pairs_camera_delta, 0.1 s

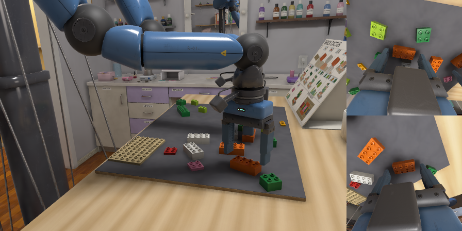R 166 84 612, 5 95 30, 71 17 -68, 82. L 226 29 789, 5 95 29, -37 29 -88, 82. Base. Camera 321, -5 -95 -29

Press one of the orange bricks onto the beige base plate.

R: position x=+0 y=+0 z=+0 | L: position x=-1 y=+3 z=+2 | base forward=+0 left=+0 turn_left=+0.0
